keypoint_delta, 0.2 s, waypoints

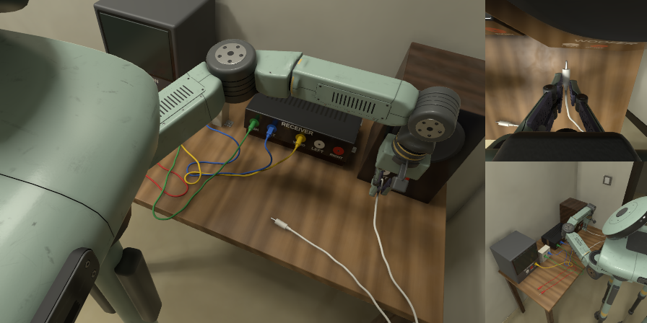R 348 590 462, 4 99 14, 93 1 -37, 12. Base. Camera 1447, 5 75 66, 100 -6 0

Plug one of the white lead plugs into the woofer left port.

R505506507516500496494500504
